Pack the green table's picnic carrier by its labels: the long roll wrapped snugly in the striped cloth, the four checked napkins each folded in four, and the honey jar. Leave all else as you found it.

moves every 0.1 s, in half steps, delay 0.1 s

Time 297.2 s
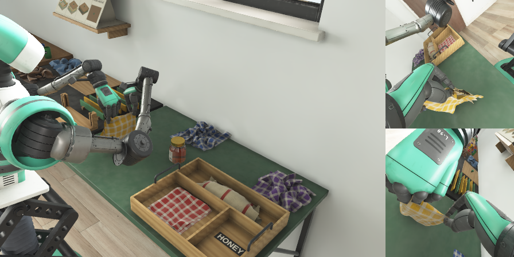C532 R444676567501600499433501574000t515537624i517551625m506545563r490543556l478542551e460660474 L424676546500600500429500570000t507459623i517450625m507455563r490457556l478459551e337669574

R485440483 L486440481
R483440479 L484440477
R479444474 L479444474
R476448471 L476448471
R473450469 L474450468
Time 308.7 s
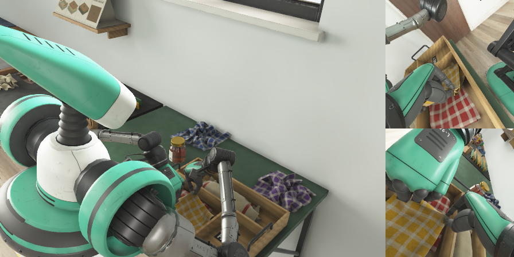C532 R508704478500600500432500574000t515537624i517551625m507545563r490543556l478542551e529679382 L489703457500600500429500570000t507459623i517450625m507455563r490457556l478459551e397668508

R473516525 L472516527
R472514527 L472514527
R472514527 L473514525
R475512526 L473514525
R478512521 L478510521
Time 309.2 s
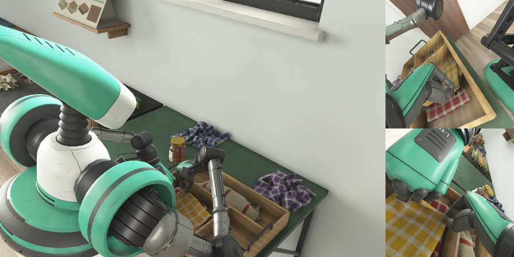C532 R501708485500600500432500574000t515537624i517551625m506545563r490543556l478542551e525680389 L481707464500600500429500570000t507459623i517450625m507455563r490457556l478459551e386665509

R484506516 L484506516
R492502509 L492504509
R496500502
hold
L500498500
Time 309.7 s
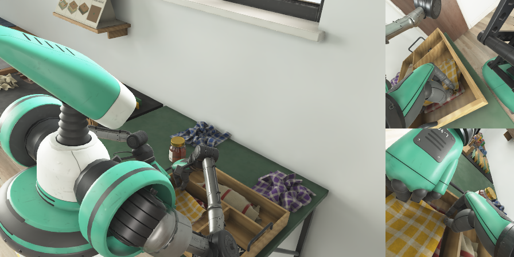C532 R498710489500600500432500574000t515537624i517551625m506545563r490543556l478542551e523680392 L478709468500600500429500570000t507459623i517450625m507455563r490457556l478459551e382663509

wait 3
Rt501516494i502486494m500500501r500500501l500500501 L500500500t509488496i502512495m500500501
Rt501507497i501496498m500498503r500498503l501498502 L499502502t509498499i500501498m500501505r500501502l500500502
R500502500t500497499i499508500m500500506r500498506l500499504 Lt508509501i498489500m500501509r500502507l500501503
R498502499499502502500t500493500i499512500m500499506r500498509l500498505 Lt508513502i497484501m499499508r500502509l501502507
R498502499t499492501i498513501m500500505l500499504 L499500502498498499500t508514502i497484501m499500506
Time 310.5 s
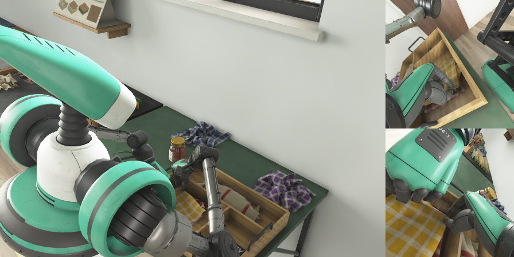C532 R498710489500600500432500574000t515537623i516554625m507544567r490541560l478540554e523681392 L478709468500600500429500571000t512463623i517445624m507456569r490459560l478459554e382663509

Rt500494501i499508501m500500502l500500502 L498500503t502508501i498491501m500501503r500500504
Rt500498500i499503500m500500502r500500502l501500502 L496502502t500503500i499497500m500501502l500500502
Rm500500502 Lt499500500
R501502498 Li500501500
Rm500500502l500500502
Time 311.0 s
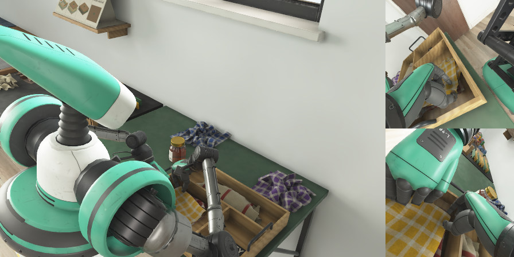C532 R497711489500600500433500574009t515530624i515564625m507544571r490540566l479540558e523681392 L477710468500600499428501570013t515473624i515434625m506456574r490459566l479461559e380662509

R500500500i500499500m500500502
hold
hold
hold
R499486497 L500486500
R499468497 L502468501
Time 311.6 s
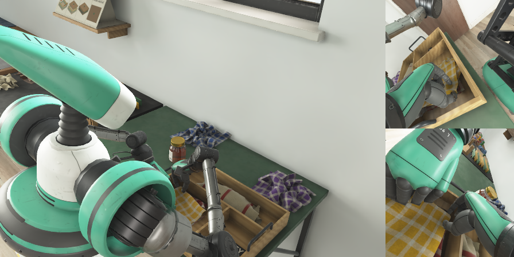C532 R498711489500600500433500574009t515530624i515563625m507544574r490540566l478540560e523681392 L477710468500600499428501570013t515473624i515434625m506456574r490459566l479461559e380662509

R501450498 L502450501502502501500
R503438499 L503438502
R508432496 L505434506
R515436489 L508436513500498500500
R524440483 L511440520500496500500
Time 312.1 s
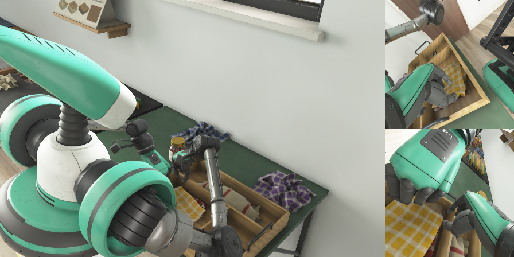C532 R498698488500600500433500574009t515530624i515563625m507544574r490540566l478540560e526677394 L478697469500600500429500570013t515473624i515434625m506456574r490459566l479461559e383659511

R532444478498502499500 L515444525500496500500
R540450474 L517450529500496500500
R544456472500502500500 L519456532500496500500
R548464470500502500500 L518464537500496500500e515482510
R550470466500504500500 L517470536500496500500
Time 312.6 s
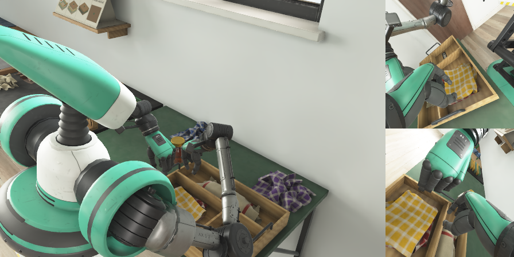C532 R506685483500600500434500575009t515530624i515563625m507544574r490540566l478540560e531673392 L481684475500600500427500568013t515473624i515434625m506456574r490459566l479461559e387655514

R552476463 L516476537500496500500
R554480464499502502500 L516480537500496500500
R555484463 L514484539500496500500
R554486464500502500500 L513486538
R545490470 L512490532500498500500
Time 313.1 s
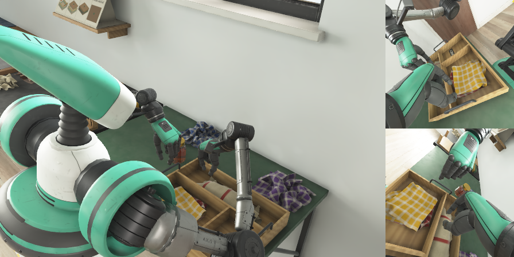C532 R521678473500600500436500577009t515530624i515563625m507544574r490540566l478540560e536670384 L486677486500600500424500565013t515473624i515434625m506456574r490459566l479461559e390653516

R532494478498502499500 L509494523
R515496489 L505498511502498501500
hold
R500498500
hold
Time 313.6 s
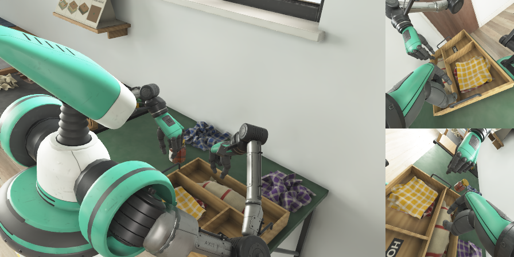C532 R528676468500600500437500577009t515530624i515563625m507544574r490540566l478540560e538668380 L488675491499600500423499564013t515473624i515434625m506456574r490459566l479461559e392652516

B500499500
B501492500
R500500500 B502480500
L502498497500500500500 B504466500
L507498493 B505454499
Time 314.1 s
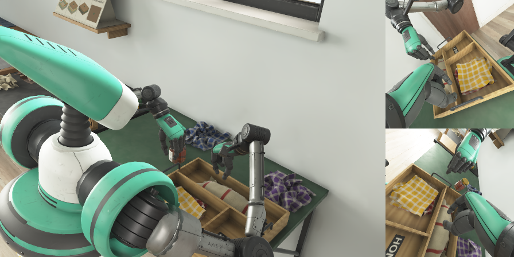C532 R532676466501600499437501577009t515530624i515563625m507544574r490540566l478540560e541668377 L491675489500600500423500564013t515473624i515434625m506456574r490459566l479461559e395652514

B506445499
B506441499
B506443499
B505448499
B504457500
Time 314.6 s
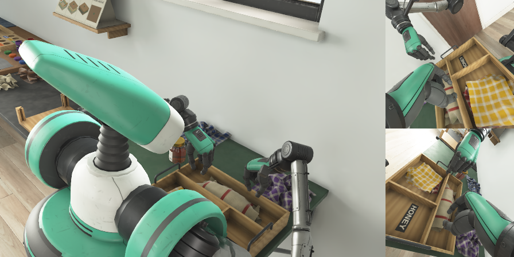C532 R556676446500600500437500578009t515530624i515563625m507544574r490540566l478540560e563668359 L516675469500600500423499564013t515473624i515434625m506456574r490459566l479461559e417652496

B503469500
B502483500
hold
hold
hold
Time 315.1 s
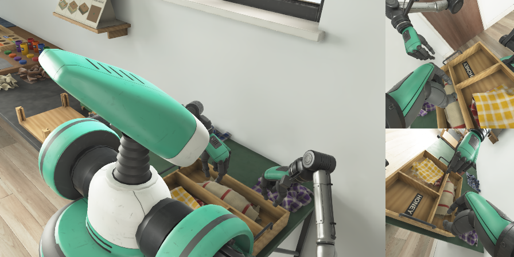C532 R565676439500600500437500578009t515530624i515563625m507544574r490540566l478540560e574668350 L524675462499600500423499564013t515473624i515434625m506456574r490459566l479461559e428652487

hold
hold
R510500507t500496500i500504500 L514500507500498500500t500502500i500497500 B500500500
R518502520501502498500t500492500i500508500 L526502525t500505500i500494500
R528502534501504498500 L541502540501496498500
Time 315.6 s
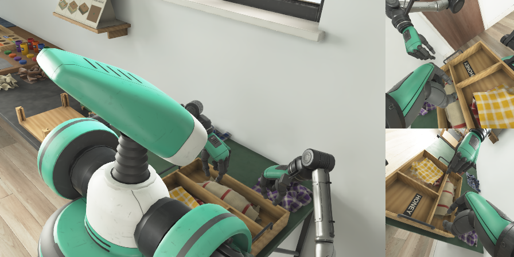C532 R566676440500600500437500578011t515528624i515565625m507544574r490540566l478540560e574668351 L526675463500600500423500564014t515473624i515433625m506456574r490459566l479461559e428652487

R537502542501506498500 L554504549503492499500
R542502545501506498500 L562504552504492498500i500499500
R543504544502506497500 L562504552502492497500
R540504544504506498500 L559504552502492497500
R540502544504508498500 L558502554504492498500
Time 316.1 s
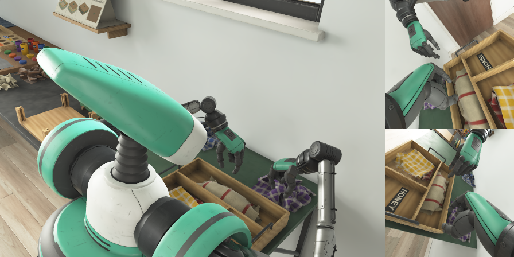C532 R576678451502600500441501581021t515522624i515571625m507544574r490540566l478540560e574664360 L540676477501600501419500559020t515477624i515429626m506456574r490459566l479461559e441653487

R541502543502508497500 L559502555504494498500
R540502544502506497500 L560504553504494498500
R542504545502506497500 L562504552504492498500
R538502543501506498500 L560504551502492497500
R532502534503504499500 L548502543502494497500
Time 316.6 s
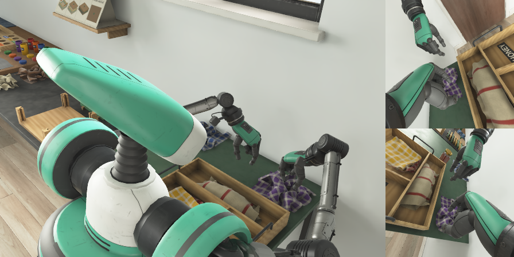C532 R587679464503600502446500584021t515522624i515571625m507544574r490540566l478540560e573659370 L556677491502600504416499554020t515478624i515429626m506456574r490459566l479461559e456650485

R522502525504504498500 L533502530503494499500
R513500513 L516500516
L507498505501500498500
hold
hold
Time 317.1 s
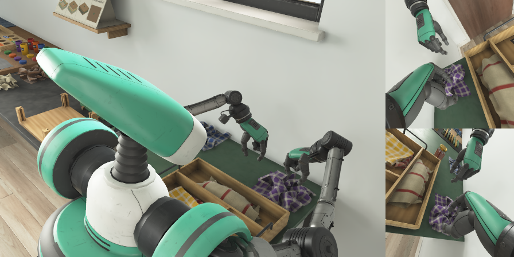C532 R591679468504600503448499585021t515522624i515571625m507544574r490540566l478540560e572655375 L562678496502600504414500551020t515478624i515429626m506456574r490459566l479461559e465647483

L498500499
hold
R500506500 L500506500
R500522500499500502500e497528508 L500522500e508538496
R500542500e498556511 L500542500499500502500e513572495
